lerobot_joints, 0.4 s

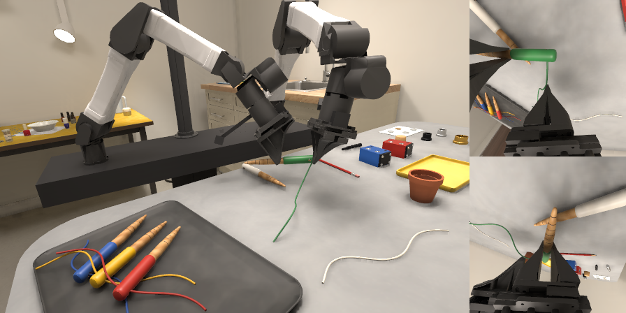R joints 57 37 86 22 97 -6, 364 122 64, 41 41 -82, -84 52 -16, 15. L joints 13 41 71 65 73 -14, 457 166 85, 0 -29 -96, 47 84 -26, 0. Camera 899 -231 312, -86 38 -34, 43 90 -6
{"right_j1.pos": 56.9, "right_j2.pos": 36.9, "right_j3.pos": 86.0, "right_j4.pos": 22.4, "right_j5.pos": 96.6, "right_j6.pos": -6.4, "right_grip.pos": 20, "left_j1.pos": 13.4, "left_j2.pos": 40.6, "left_j3.pos": 70.5, "left_j4.pos": 64.7, "left_j5.pos": 73.5, "left_j6.pos": -13.9, "left_grip.pos": 0}

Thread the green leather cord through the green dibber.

{"right_j1.pos": 55.2, "right_j2.pos": 36.4, "right_j3.pos": 85.8, "right_j4.pos": 23.0, "right_j5.pos": 95.7, "right_j6.pos": -7.7, "right_grip.pos": 13, "left_j1.pos": 13.4, "left_j2.pos": 40.6, "left_j3.pos": 70.5, "left_j4.pos": 64.7, "left_j5.pos": 73.5, "left_j6.pos": -13.9, "left_grip.pos": 0}
